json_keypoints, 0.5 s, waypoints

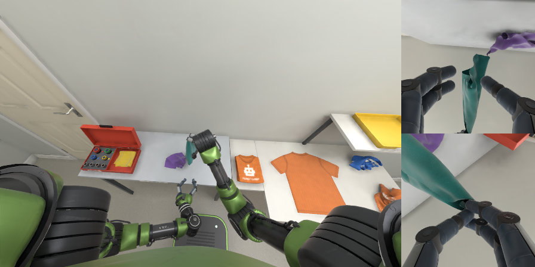R 513 92 336, 57 56 -60, 1 72 69, 0, tips 0 0 144, 12 5 148, -12 -2 145. L 344 99 115, 95 -8 -31, 9 100 0, 34, tips 0 26 145, 12 -25 147, -12 -25 147. Base. Camera 105 7 951, 59 5 -81, 8 -100 0
{"right": {"points": [443.9, 24.3, 407.6, 512.5, 84.6, 329.1, 512.7, 99.0, 343.0], "thumb": [0.0, -0.3, 144.2], "index": [11.5, 5.2, 148.0], "middle": [-11.5, -1.5, 144.8]}, "left": {"points": [230.3, 108.7, 152.4, 346.4, 125.6, 115.3, 341.7, 71.9, 115.4], "thumb": [0.0, 26.1, 145.3], "index": [11.5, -24.7, 146.7], "middle": [-11.5, -25.2, 146.7]}, "base": [0.0, 0.0, 0.000]}

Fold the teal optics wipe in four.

{"right": {"points": [465.3, 40.2, 419.5, 531.5, 89.4, 331.8, 528.8, 106.6, 341.6], "thumb": [0.0, 26.6, 125.2], "index": [11.5, -21.8, 132.5], "middle": [-11.5, -20.1, 133.4]}, "left": {"points": [230.3, 108.5, 152.3, 346.4, 125.6, 115.4, 341.7, 71.6, 115.4], "thumb": [0.0, 26.2, 145.3], "index": [11.5, -25.4, 145.9], "middle": [-11.5, -24.9, 146.0]}, "base": [0.2, 0.0, 0.000]}
